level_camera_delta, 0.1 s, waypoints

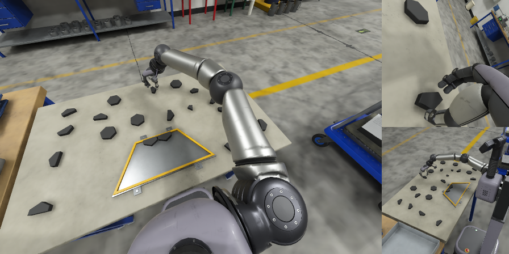R -198 442 524, 0 100 1, -90 0 43, 37, tips 13 14 105, 20 63 106, 5 65 105, -8 34 55. Base. Head -21 58. Camera 471, 0 85 53, 100 0 0

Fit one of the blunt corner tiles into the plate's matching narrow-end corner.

R500513500499498500484t500507500i500490500m500492500r500500499 B500500500 E505496
